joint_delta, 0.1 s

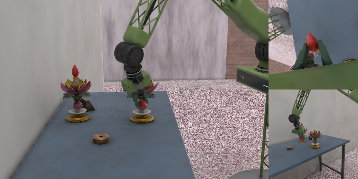R joints -13 48 103 -9 48 -81, 785 143 884, -26 -18 -95, 94 18 -29, 31. Torso joints 678. Base. Camera 1171 1495 1333, -24 -93 -26, -97 26 -2

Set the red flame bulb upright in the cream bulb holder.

R538486465615622339496
